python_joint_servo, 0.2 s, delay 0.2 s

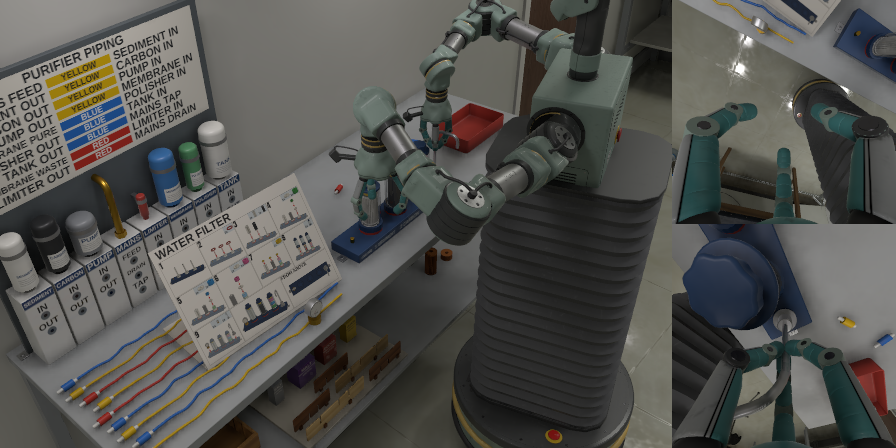R joints 98 32 -102 120 -117 95 -50, 412 -112 950, 0 0 -100, 32 -95 0, 2, tips 0 -8 146, 9 5 146, -8 4 146. L joints 130 79 -104 115 -127 141 -66, 346 434 1121, 1 0 -100, 64 -77 1, 69, tips 0 43 147, 37 -21 147, -37 -21 147. Torso joints 376. Base. Camera -178 1556 2017, 39 -69 -60, -89 -45 -6
right.servo_j([1.707, 0.555, -1.789, 2.091, -2.047, 1.662, -0.872])
right.gripper.move(0.002)
right.move_thumb(0.000, -0.008, 0.146)
right.move_index(0.009, 0.005, 0.146)
right.move_middle(-0.008, 0.004, 0.146)
left.servo_j([2.276, 1.384, -1.819, 2.011, -2.210, 2.455, -1.158])
left.gripper.move(0.069)
left.move_thumb(0.000, 0.043, 0.147)
left.move_index(0.037, -0.021, 0.147)
left.move_middle(-0.037, -0.021, 0.147)
torso.move(0.376)
base.move(0.000, 0.000, 0.000)

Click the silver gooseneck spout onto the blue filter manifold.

right.servo_j([1.711, 0.557, -1.786, 2.094, -2.044, 1.665, -0.873])
right.gripper.move(0.001)
right.move_thumb(0.000, 0.000, 0.141)
right.move_index(-0.001, -0.001, 0.140)
right.move_middle(0.002, -0.002, 0.140)
left.servo_j([2.257, 1.386, -1.821, 2.003, -2.208, 2.429, -1.154])
left.gripper.move(0.061)
left.move_thumb(0.000, 0.038, 0.147)
left.move_index(0.033, -0.018, 0.147)
left.move_middle(-0.033, -0.018, 0.147)
base.move(0.000, 0.000, -0.001)
